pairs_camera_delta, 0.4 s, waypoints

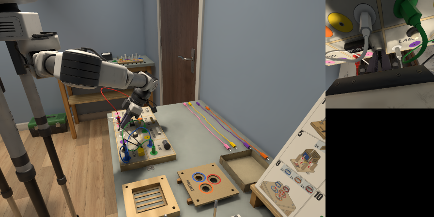R -177 74 888, -53 82 20, 29 40 -87, 12. Base. Camera 1285, -3 -90 -43

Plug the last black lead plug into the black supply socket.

position x=-2 y=+2 z=+1 rotation rx=+0.2 ry=+0.0 rz=+0.1 grip=+11 | base forward=+0 left=+0 turn_left=+0.0
